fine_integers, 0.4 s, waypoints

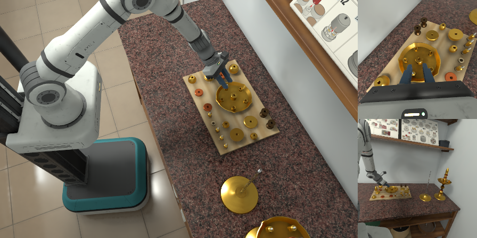R 692 127 87, 52 -41 -75, -61 -79 0, 28. Base. Camera 456 -515 1060, 2 45 -89, 100 -8 -2
69160,12736,8694,25910,-8834,9847,2753,0,0,0

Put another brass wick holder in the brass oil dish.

63677,5643,10880,25901,-8840,9819,2947,-15,-1,2
